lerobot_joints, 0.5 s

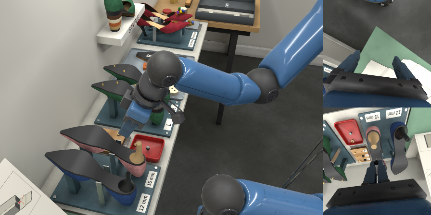R joints -16 37 84 -15 -101 31, 686 -97 182, 40 -15 -91, 34 94 0, 10. L joints -4 18 96 0 -114 4, 529 184 52, 0 0 -100, 0 100 0, 94. Torso joints 622. Camera 690 477 761, -12 -74 -66, -99 15 1
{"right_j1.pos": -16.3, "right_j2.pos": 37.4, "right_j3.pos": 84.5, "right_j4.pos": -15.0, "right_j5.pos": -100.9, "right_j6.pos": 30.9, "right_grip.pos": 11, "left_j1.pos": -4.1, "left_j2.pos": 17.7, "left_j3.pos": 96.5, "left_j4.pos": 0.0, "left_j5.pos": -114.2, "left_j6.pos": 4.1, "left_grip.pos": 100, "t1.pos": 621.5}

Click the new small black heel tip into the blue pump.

{"right_j1.pos": -24.9, "right_j2.pos": 43.8, "right_j3.pos": 72.1, "right_j4.pos": -18.3, "right_j5.pos": -97.7, "right_j6.pos": 41.6, "right_grip.pos": 0, "left_j1.pos": -4.1, "left_j2.pos": 17.7, "left_j3.pos": 96.5, "left_j4.pos": 0.0, "left_j5.pos": -114.2, "left_j6.pos": 4.1, "left_grip.pos": 100, "t1.pos": 621.4}
